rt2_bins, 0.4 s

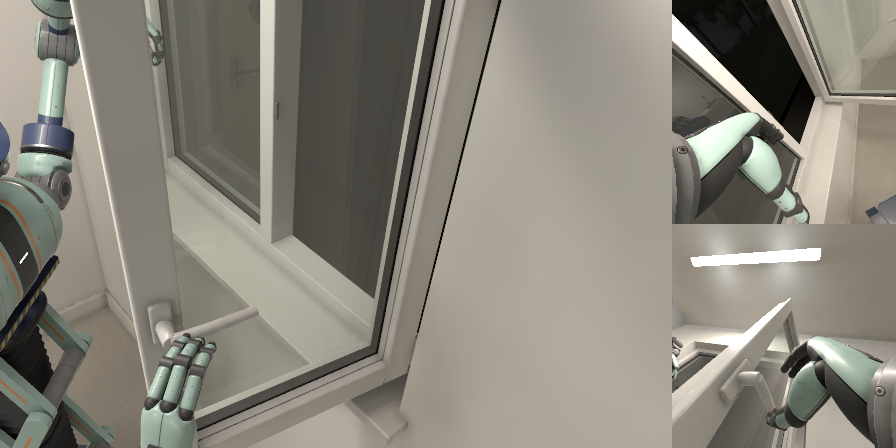R 564 -377 1463, 17 98 10, -2 -9 100, 59, tips 15 10 124, 21 84 125, 4 84 125, -12 84 122. L 276 286 1580, 0 0 -100, -100 0 0, 96, tips 15 12 123, 21 -106 124, 4 -106 125, -13 -107 122. Camera 716 -821 2034, 2 80 -60, 100 4 8

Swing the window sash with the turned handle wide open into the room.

0 111 117 126 128 128 128 10 128 117 128 128 139 128 128 139 128 128 139 128 128 128 128 128 128 128 0 128 128 128 128 128 128 128 128 128 128 128 128
